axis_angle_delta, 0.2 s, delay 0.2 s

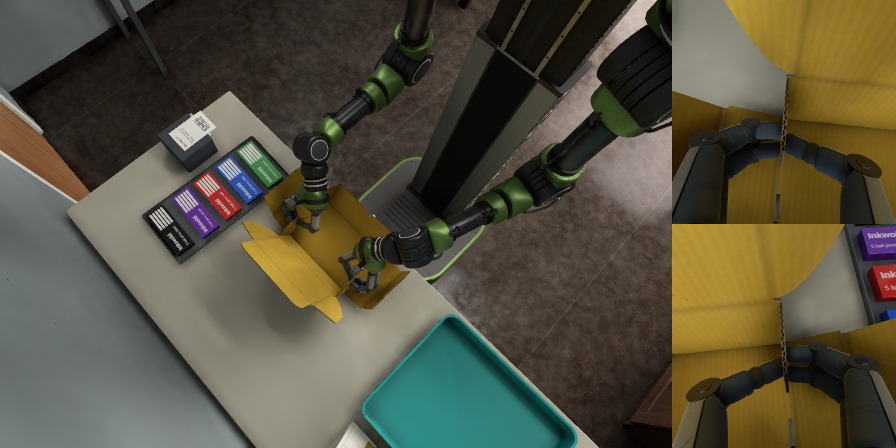R 519 -153 847, 56 -4 -83, -3 -100 3, 0, tips 0 -6 126, 12 9 129, -12 8 130. L 520 67 847, 56 4 -83, 2 -100 -4, 0, tips 0 6 127, 12 -9 129, -12 -8 130. Base. Camera 712 186 1943, -24 -23 -94, -72 69 2

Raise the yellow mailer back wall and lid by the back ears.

right position: -1.6 0.2 -2.3; rotation: 0.13 0.97 0.18 2.9; thumb: 0.0 1.4 -0.9; index: 0.0 -1.7 -1.0; middle: 0.0 -1.6 -1.1
left position: -1.4 -0.1 -2.3; rotation: -0.10 0.98 -0.18 2.7; thumb: 0.0 -1.5 -0.9; index: 0.0 1.7 -0.9; middle: 0.0 1.5 -1.0
base: 0.0 0.0 0.0
